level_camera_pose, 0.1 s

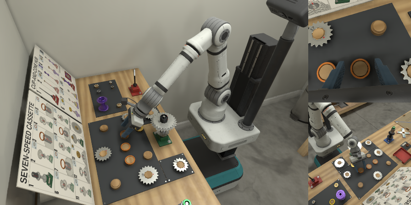R -121 716 624, -57 82 -8, -14 0 99, 57. Camera 762, 2 66 75, 100 -3 0
R470679406443582492486500599057

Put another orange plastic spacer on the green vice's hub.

R470682406443582492486501599057
